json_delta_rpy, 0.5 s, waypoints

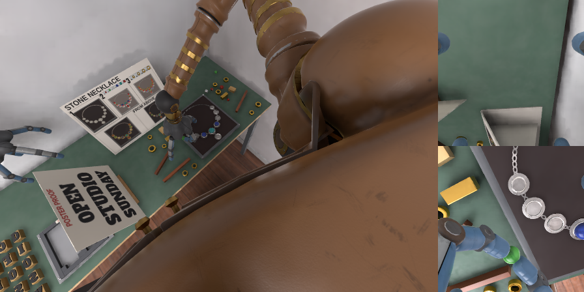R 479 -117 71, -1 1 -100, -89 -45 1, 14, tips 0 -16 162, 116 0 177, 0 17 162, -116 0 177. L 737 418 167, 2 -20 -98, 68 72 -14, 190, tips 0 105 179, 105 0 179, 0 -105 179, -105 0 179. Base. Camera 85 -34 812, 31 -25 -92, -61 -79 0

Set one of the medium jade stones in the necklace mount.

{"right": {"position": {"x": 28.6, "y": -42.1, "z": -15.4}, "rotation": {"roll": -0.2, "pitch": -0.2, "yaw": -3.2}, "grip": 0.00, "thumb": {"thumb_x": 0.0, "thumb_y": 6.9, "thumb_z": -5.0}, "index": {"index_x": -0.4, "index_y": 0.0, "index_z": 0.2}, "middle": {"middle_x": 0.1, "middle_y": -12.2, "middle_z": -8.3}, "ring": {"ring_x": 0.2, "ring_y": 0.0, "ring_z": 0.1}}, "left": {"position": {"x": -0.1, "y": -0.2, "z": 0.2}, "rotation": {"roll": 0.1, "pitch": 0.0, "yaw": 0.0}, "thumb": {"thumb_x": 0.0, "thumb_y": 0.1, "thumb_z": 0.0}, "index": {"index_x": -0.1, "index_y": 0.0, "index_z": 0.5}, "middle": {"middle_x": 0.0, "middle_y": 0.1, "middle_z": 0.5}, "ring": {"ring_x": 0.1, "ring_y": 0.0, "ring_z": 0.5}}, "base": {"forward": 0.0, "left": 0.1, "turn_left": 0.0}}
